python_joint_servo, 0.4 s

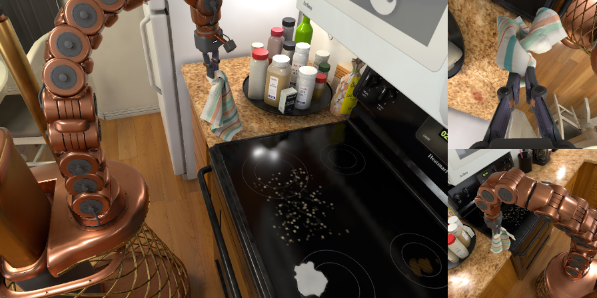R joints -1 3 -12 16 26 34 75, 465 176 1197, 9 3 -100, -88 -46 -10, 7. Torso joints 557. Camera 259 -674 1692, 20 70 -69, 96 -27 0
arm.servo_j([-0.019, 0.046, -0.214, 0.278, 0.451, 0.585, 1.305])
arm.gripper.move(0.007)
torso.move(0.557)

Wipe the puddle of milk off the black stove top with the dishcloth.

arm.servo_j([0.075, 0.027, -0.133, 0.268, 0.311, 0.613, 1.088])
arm.gripper.move(0.006)
